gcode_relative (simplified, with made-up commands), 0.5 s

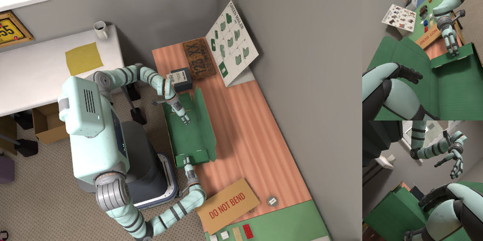R 323 -122 914, 4 63 -77, 5 77 63, 47, tips 13 9 105, 18 69 105, 3 69 105. L 351 81 1067, 0 2 -100, -51 86 2, 81, tips 13 11 103, 18 -89 104, 4 -90 105. Base. Camera 278 -418 2202, 6 39 -92, 96 -27 -5

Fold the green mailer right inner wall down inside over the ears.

T1 G91 G1 X4.5 Y8.0 Z-8.9 A-14.2 B1.1 C0.6 S35.6
T1 M100 (thumb) 0.0 8.8 -0.5
T1 M100 (index) 0.0 -6.3 0.0
T1 M100 (middle) -0.3 -1.6 0.0
T2 G91 G1 X-11.1 Y-34.8 Z-106.4 A3.2 B2.3 C-13.3 S80.6
